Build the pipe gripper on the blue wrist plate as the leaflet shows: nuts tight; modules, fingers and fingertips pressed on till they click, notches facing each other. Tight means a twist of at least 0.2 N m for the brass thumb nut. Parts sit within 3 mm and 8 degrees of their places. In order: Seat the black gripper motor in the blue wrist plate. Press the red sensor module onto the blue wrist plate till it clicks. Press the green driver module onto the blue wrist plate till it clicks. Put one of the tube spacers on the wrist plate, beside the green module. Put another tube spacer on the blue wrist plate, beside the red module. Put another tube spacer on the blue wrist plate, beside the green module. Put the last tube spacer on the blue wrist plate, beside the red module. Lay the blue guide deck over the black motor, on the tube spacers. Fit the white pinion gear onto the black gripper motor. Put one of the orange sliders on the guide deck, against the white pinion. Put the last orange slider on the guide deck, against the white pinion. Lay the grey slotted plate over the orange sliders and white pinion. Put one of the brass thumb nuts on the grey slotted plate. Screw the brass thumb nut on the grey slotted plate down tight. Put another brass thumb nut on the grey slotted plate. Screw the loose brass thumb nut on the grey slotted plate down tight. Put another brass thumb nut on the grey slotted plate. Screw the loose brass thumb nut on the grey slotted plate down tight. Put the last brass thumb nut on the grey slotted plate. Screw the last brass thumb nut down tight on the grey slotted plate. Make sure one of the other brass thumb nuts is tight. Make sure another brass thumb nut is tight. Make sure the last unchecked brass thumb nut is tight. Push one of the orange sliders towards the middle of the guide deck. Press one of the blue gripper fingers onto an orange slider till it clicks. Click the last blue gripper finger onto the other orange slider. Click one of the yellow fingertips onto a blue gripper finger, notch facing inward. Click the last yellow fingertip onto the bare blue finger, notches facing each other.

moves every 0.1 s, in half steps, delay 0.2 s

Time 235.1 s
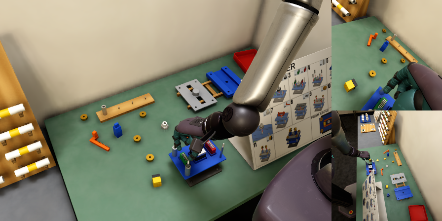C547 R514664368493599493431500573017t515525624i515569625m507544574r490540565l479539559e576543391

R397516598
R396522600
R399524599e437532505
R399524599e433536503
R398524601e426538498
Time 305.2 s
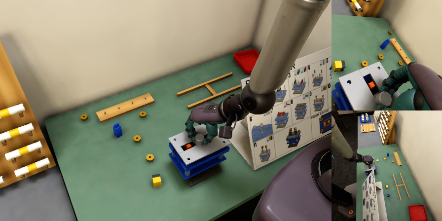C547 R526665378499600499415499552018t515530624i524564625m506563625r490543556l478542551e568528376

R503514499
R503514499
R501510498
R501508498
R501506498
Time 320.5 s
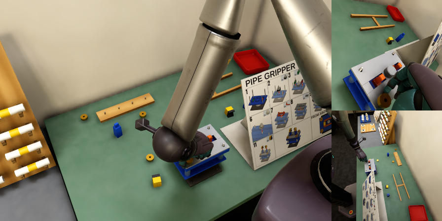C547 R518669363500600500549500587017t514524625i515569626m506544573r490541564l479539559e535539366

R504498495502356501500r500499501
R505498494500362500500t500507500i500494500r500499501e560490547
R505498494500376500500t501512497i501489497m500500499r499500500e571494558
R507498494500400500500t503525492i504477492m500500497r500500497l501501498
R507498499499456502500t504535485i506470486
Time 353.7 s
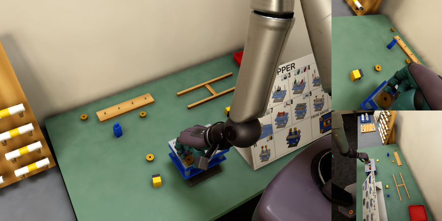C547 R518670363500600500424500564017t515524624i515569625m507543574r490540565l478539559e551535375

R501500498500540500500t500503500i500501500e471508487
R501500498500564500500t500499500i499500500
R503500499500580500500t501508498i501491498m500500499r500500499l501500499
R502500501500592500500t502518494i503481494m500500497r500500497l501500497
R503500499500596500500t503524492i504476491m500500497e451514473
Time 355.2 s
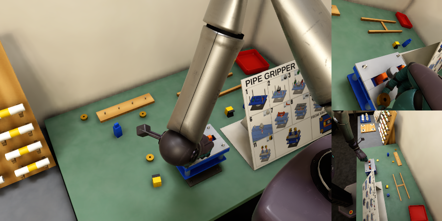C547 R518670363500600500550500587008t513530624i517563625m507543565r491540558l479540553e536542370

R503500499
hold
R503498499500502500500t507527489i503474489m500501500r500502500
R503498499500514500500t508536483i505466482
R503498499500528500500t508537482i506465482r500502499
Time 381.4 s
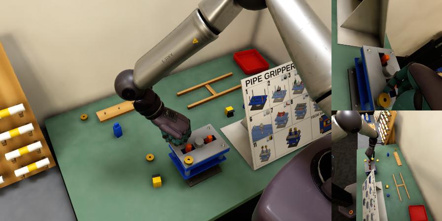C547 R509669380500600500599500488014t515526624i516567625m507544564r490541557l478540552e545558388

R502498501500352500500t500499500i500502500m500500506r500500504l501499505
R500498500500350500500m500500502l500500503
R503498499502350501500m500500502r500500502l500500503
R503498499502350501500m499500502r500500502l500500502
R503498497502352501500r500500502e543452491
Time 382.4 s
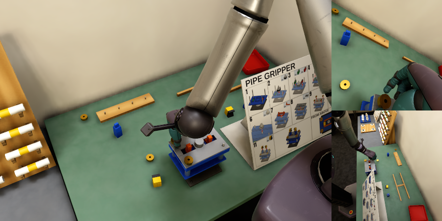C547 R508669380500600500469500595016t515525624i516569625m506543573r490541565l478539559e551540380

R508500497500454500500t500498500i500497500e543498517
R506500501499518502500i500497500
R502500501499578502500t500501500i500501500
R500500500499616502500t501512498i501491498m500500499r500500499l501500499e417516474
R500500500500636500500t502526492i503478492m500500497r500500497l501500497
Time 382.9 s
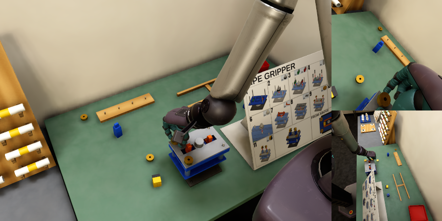C547 R509669380500600500433500574014t515525624i515566625m506543574r490540566l478539559e562538383

R503500499501646498500t505537483i506467484m500500497e419534481
R503498499501650498500m500500497r500500497l501500497
R503498497501652498500t506537483i506470485m500500497r500500497
R503498497501652498500t506534485i505471487m500500497r500500497l500500498
R503498497499652497500t507531487i505474489m500500497r500500497l500500498
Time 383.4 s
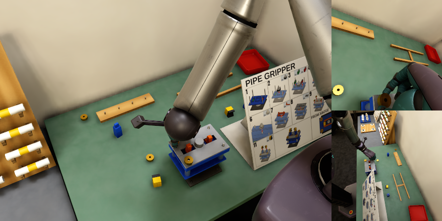C547 R508669380499600500518500598007t513530624i516562624m506543570r490540563l479539556e547542379

R503498497498652499500t507528489i504477490m500500497r500500497l500500498e487556529
R503500497498652499500t506524491i504480492m500500497r500501497l500501498
R503498499498652499500t504520493i501482493m500500497l500501498
R502500501498648499500t505515496i497486495
R503498499498634499500t502505499i501495499m500500501r500499501l500500501
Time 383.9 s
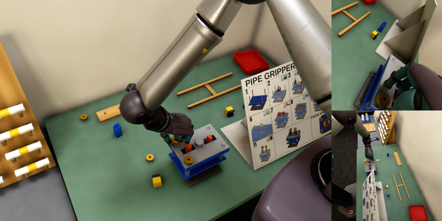C547 R509669380500600500593500536007t512531624i520563625m506543565r490540558l479540553e541552382

R503498499500610500500t499500500i504500500m500500502
R502498501500574500500t499498499i503502500l500499501
Ri501503500
Rt501499500i501502500
Ri501500500
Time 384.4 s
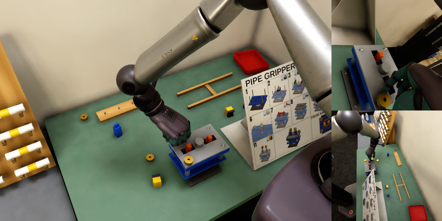C547 R509669380500600500592500461012t512527624i520565625m506543566r491539559l478540553e546558389

Ri501497500
hold
R503500499500496500500
R503500499500474500500
R503500499500444500500i500498500
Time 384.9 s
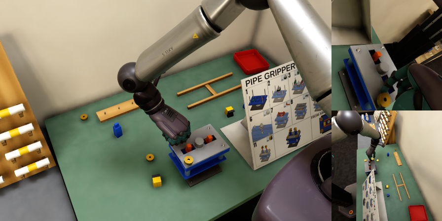C547 R509669380500600500590500457012t513527624i522564625m506543566r491539559l478539553e547559389

R501498498499406502500
R501498498500378500500
R501498498500362500500
R501498498502354501500
R501498498502352501500i500498499
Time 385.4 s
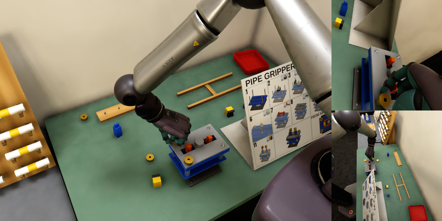C547 R509669380500600500600500506012t513527624i522564625m506543566r491539559l478539553e544557386

R503498499502350501500
R501498498501350498500
R502498496500350500500i500498499
R502498496500350500500e545452492
R504498495500350500500
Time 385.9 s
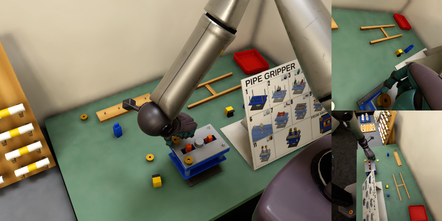C547 R508669380500600500548500588012t513527624i522563625m506543566r491539559l478539553e543547380

R504498495502350501500t500501499
R505498494502354501500t502507499i496499500m500500508r500501507l501500506e589472527
R507498494500368500500t503523493i496487495m500500506r499501505l501500505
R510498498500396500500t505536485i500474487m500501501r499502501l500501501
R511498500500454500500t504538482i504469483m500500497r500500497l500500498
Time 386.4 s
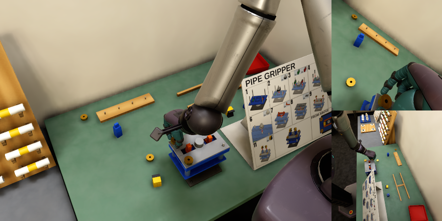C547 R508669380500600500451500587010t515528624i519562624m506543570r491540563l479539556e553539380

R509498504499518502500t502536483i506467482m500500497r500500497l501500498
R508498506499578502500t499532485m500500497r500500497l501501498e446506483
R508498506499618502500t497529487i505470485m500500497l500501498e422514474
R510500507500640500500t496526489i504474488m500500497r500501497l500500498e415524475
R511500505501650498500t495523491i503478490m500500497l500500498e421532480
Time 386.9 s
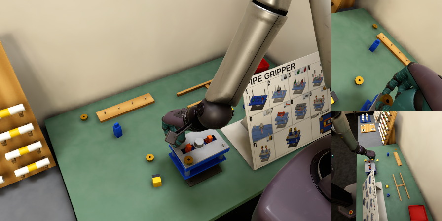C547 R507669379499600499443500582004t519534623i516561624m506544567r490541560l479540554e559538382

R512500503501652498500t496520493i502481493r500501498l500501498e432540489
R515500500500654496500t496518494i503483494m500501498r500501498e446550502
R516500498499654497500t496516494i503486495l500501499
R515500496497654497500t497514495i501489496m500501499r500501499
R514500493497652497500t497513496i500491497
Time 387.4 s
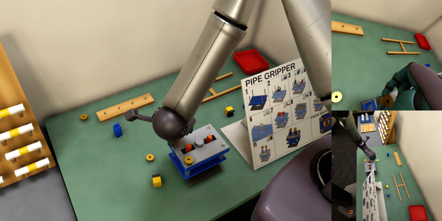C547 R507669380498600500537500593006t515531624i518560624m507544563r490542557l478541552e545544379

R512500492497652497500t497515495i500488495
R511500490496652498500t498517494i501486494
R508500488496650498500t498514496i501489496
R506500487496634498500t499505499i500496499
R503500488496608498500t500499500i500501500
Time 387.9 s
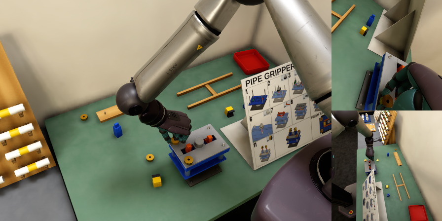C547 R508669381499600501598501517007t514531624i518560624m506545563r490542556l478542551e542553383

R500500489496548498500t500497500i500503500
R500500491498486499500t499497500i500503500
R501500494500426500500
R502498496500386500500
R501498498500364500500
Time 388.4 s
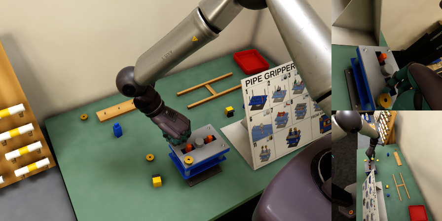C547 R509669380500600500597500475013t515527624i518565624m506545563r490542556l478542551e545558388

R501498498500356500500
R501498498500352500500
R501498498502352501500
R501498498502352501500
R503498497502352501500
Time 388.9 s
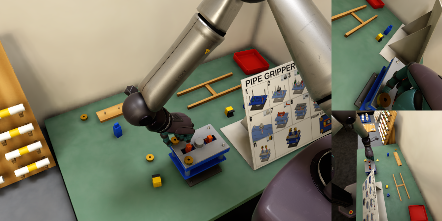C547 R509669380500600499579501562014t514526624i517565624m506545563r490542556l478542551e541551381

R503498497502352501500e543452493
R503498497500350500500
R504498495500350500500i500499500e574466516
R506498496500354500500t501500500i498500501m500499512r500498510l501497508
R507498494500370500500
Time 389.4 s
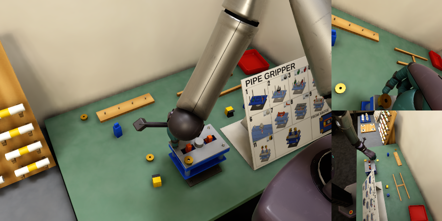C547 R508669380500600500489500599014t514526624i518565624m506545563r490542556l478542551e547541378

R509498495500396500500i498499501
R508500497500456500500t500508499i500495499m500500502
R506500501499518502500t502524493i503479492m500500497r500500498l500501499e493504501
R502500501499578502500t504535485i506466483r500500497l501500497
R501500503499616502500t504530487i506469486m500500497l501500497e423518476
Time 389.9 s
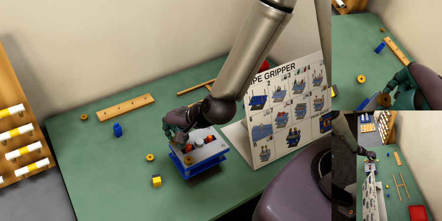C547 R509669380501600500427500568010t515529624i515565626m507544574r490540566l479539559e561537382

R502498501502638501500t503528489i505472488m500500497r500500497l501500497
R502498501501648498500t503528488i505473488m500500497r500500497
R504498500501650498500t503526490i504477490m500500497l500500498e434542490
R505500498501652498500t503523492i504481493m500500497r500500497l500500498
R505498498501652498500t503520493i503483494m500500497l500500498
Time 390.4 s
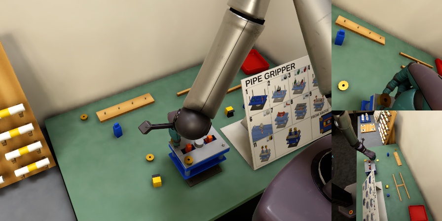C547 R508669380499600500498500600008t515530624i515562625m507544569r491540561l479539555e548540378

R503498497498652499500t503518494i503485495m500500497r500501497l500501498
R503498497498652499500m500500497
R503500497498652499500i502485495m500501498l500501499
R503498499498652499500t503519494i502484494m500501498r499501499l500501499
R503498499498648499500t501515496i501487496m500501499
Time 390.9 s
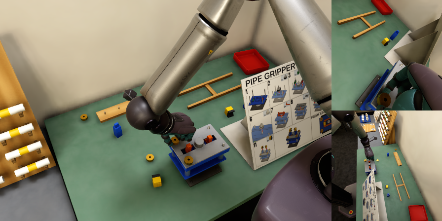C547 R509669380499600500584501555009t515530624i516563625m507544564r491541557l479540552e541549380

R503498499498632499500t500505499i500496499m500499500r500501500
R503498499498606499500t499499500i500501500m500499501r501499501l500499501
R501498498498546499500t500497500i501503500
R501500498500484500500i501503500
R501500498500424500500
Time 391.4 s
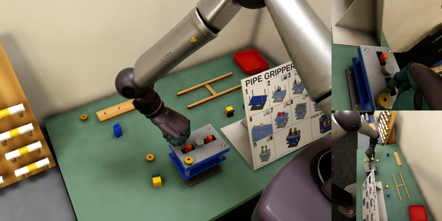C547 R509669380500600500595500469012t515528624i516565625m507544563r491541557l478540552e544557387

R503500499500384500500t500499500i500501500m500500501
R502498501500362500500i499501500m500499505r499500503l500500502
R502496501500354500500t500499500i499501500m500499507r499499504l501499505
R500498500502352501500t500499500i499502500m499500506
R501498498502350501500m499501505r500500505l500500503
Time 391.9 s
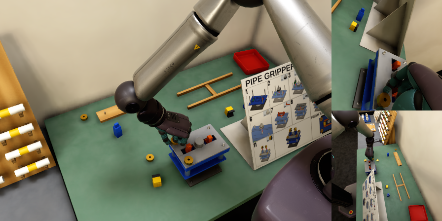C547 R509669380500600500597500526015t515526624i516567625m507543567r490540559l478540553e542554383

R501498498502350501500m500500502l500500503
R502496496500350500500m500500502l500500502e531450485
R502496496500350500500m500500502r500500502
R503498497500350500500l500500501
R504498495500350500500e572464515
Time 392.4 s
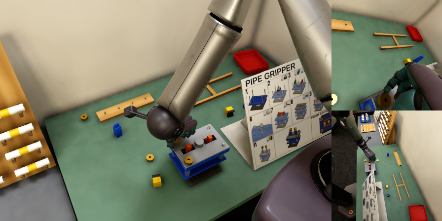C547 R508669380500600500529500596016t515525624i516569625m506543573r490540565l479539559e543544378

R507498494500354500500t500504500i499496500
R507498494500370500500
R509500495499390502500t500499500i500496500
R508500497499426502500t500499500i500499500
Rt501510498i502490498m500500499r500500499l500500499
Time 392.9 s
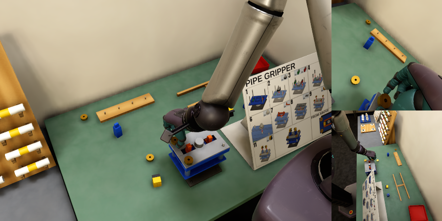C547 R508669380501600500438500578013t515527624i515566625m506543574r490540566l478539560e556537380

Rt502525492i504477491m500500497r500500497l501500497
Rt504536485i506465483m500500497
Rt504532486m500500497r500500497l501501497
R503498499i505467484m500500497r500500497
R503498499500504500500t504529487i505469486m500500497r500500497l500500498
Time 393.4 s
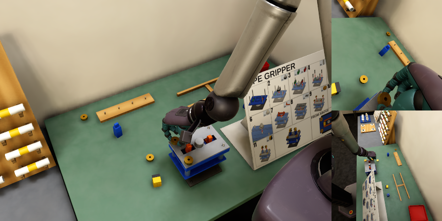C547 R509669380500600500420500561007t515532623i516564625m506543571r490540564l479539557e564537383

R502498501500528500500t503527489i504471488m500500497r500500497l500500498
R500498500500556500500t503524490i504474489m500500497r500500497l500500498e452502481
R499498502500594500500t503521492i504476491m500500497l500501498
R501498503500620500500t503519493i503479492m500500497r500501498l500501498e413512465
R502498501501638498500t503518494i502481493l500501498
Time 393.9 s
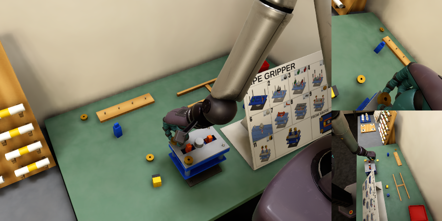C547 R509669380500600499432500573007t515531623i516564625m506543566r490540559l479540553e561537382

R503500499501646498500t504518494i501484494m500501498r500501498e418532477
R503500497501650498500i501485495r499501499l500501499
R505498498501650498500t505518494i502486495m500501499r499501499
R505498498499650497500t505521493i502484494r499502499
R503498497499650497500e474556523
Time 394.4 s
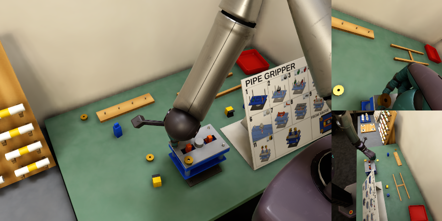C547 R508669380499600500518500598009t514529624i515562625m506544563r490541557l478542551e546541377

R503498497499650497500
R503498497498652499500
R503498497498650499500
R501498498498648499500t503516495i502487496
R501498498498632499500t501505499i501495499
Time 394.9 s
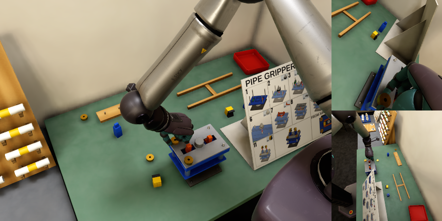C547 R509669380499600501593500536009t515530624i515563625m506545563r490543556l478542551e540551381

R501498498498606499500t499499500i500501500
R503498499498546499500t499497500i500503500
R503500499500482500500t500497500
R503500499500422500500
R501500498500384500500
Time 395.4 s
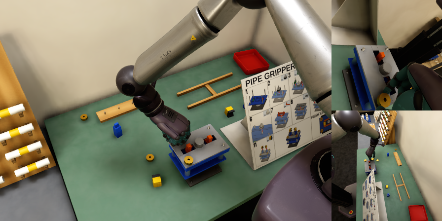C547 R509669380500600500594500466012t515528624i515565625m506545563r490543556l478542551e545557387

R500498500500362500500t500499500i500501500m500499505r500500503l501498502
R500498500500354500500t500499500l501498503
R502498501500350500500i500501500m500499505r500500503
R503496499502350501500i500501500m500500505r500500503l500498503
R503496499502350501500i500501500m500500505r500497504
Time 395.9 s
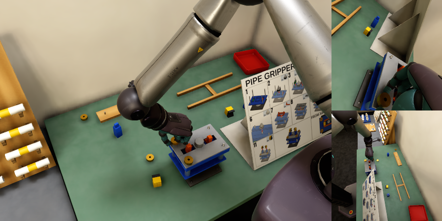C547 R509670380500600500594500535015t515526624i515567625m506544567r490542558l479540553e541553382

R502496496502350501500m500500502r500498504l501499503
R502498496500350500500m500500502r500498503l501500502
R502498495500350500500m500500502r500500502e556458503
R504498495500350500500r500500502l500500501
R505498494500354500500t500503500i500497500l500501502
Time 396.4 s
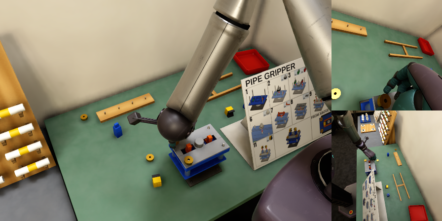C547 R508669380500600500509500600016t515525624i515569625m507543572r490540564l479538557e544542377

R507498494500368500500e594484535
R509500495500394500500t500500501i500497500r500500501
R508500497499454502500t500497500i500497500
R504500500499516502500t500506499i500495499
R500500500499576502500t502523493i503479493m500500498r500500498l500500498
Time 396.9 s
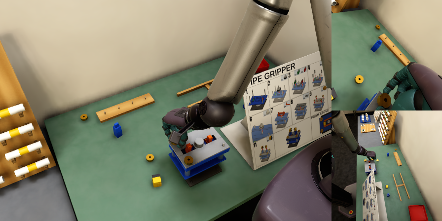C547 R508669380501600500429500570014t515526624i515566625m507543574r490540566l479539559e558537381

R500498500500616500500t504536485i506467484m500500497r500500497l501500497e415512464
R502498501500638500500t505537483i507465482m500500497r500500497
R504498500501648498500m500500497r500500497l501501497
R505498498501650498500t508536484i506469485m500500497r500500497e435538488
R505498498501650498500t508533486i505472487m500500497r500500497l500500498
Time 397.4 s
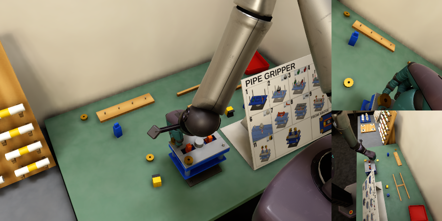C547 R508669380499600499477500597008t512530624i516561624m507543570r490540563l479539556e550538378

R504498495499650497500t507529488i504476490m500500497r500500497l500500498
R503498497498652499500t507525491i503480492m500500497l500500498
R503498497498652499500t508521493i500482494m500500497r500501497l500501498
R503498499498652499500t510520493i498483493l500501498
R503498497498652499500t509519494i501484494m500501498
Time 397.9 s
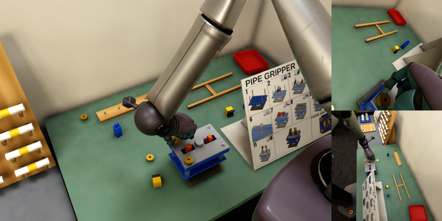C547 R509669380499600500571500571007t511530623i519562625m507543565r490540559l479540553e540546377

R501500498498648499500t504513496i501489496m500501499r500501499
R500498500498632499500t499505499i501496499m500500501r500500501
R502498501498606499500t496499500i501501500l500500501
R503498499498548499500t497497500i501502500
R503498499500484500500t499496499i501504500
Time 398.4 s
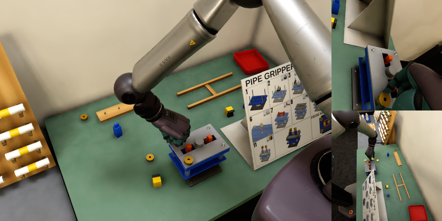C547 R509669380500600500598500481010t515529624i516564625m507544564r490541557l478541551e542555384

R501500498500424500500t500497500
R501498498500384500500t501497500i500501500m500500501l500499501
R501498498500364500500i499500500m500499505r500499503l501499504
R502498501500354500500t502500500i499501500m500500506r500498503l500500503
R502498501500352500500t501500501m499500506r500500505l500500503
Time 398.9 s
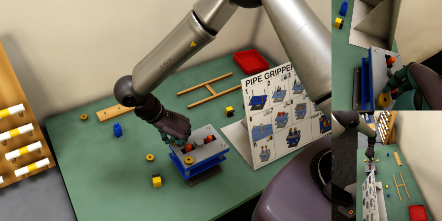C547 R509670380500600500600500497016t513525624i517568625m507544565r490541558l478541552e541555384

R503498499502350501500m499501504l500500503
R501498498502350501500m500500502r500501503l500500502
R502498496502350501500i499500500m500500502r500500502l500500502
R502498496500350500500r500500502e541452492
R503498497500350500500l501499502
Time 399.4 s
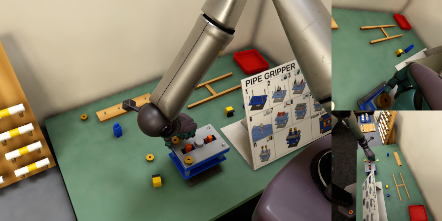C547 R508670380500600500548500588017t515524625i516569625m506543573r490540564l478540558e541546377

R504498495500350500500l501499501e572466519
R507498494500354500500t500506500i500496501
R507498494500370500500
R509498495500396500500t500506500i500495500
R507498499499454502500t500504499i500496499
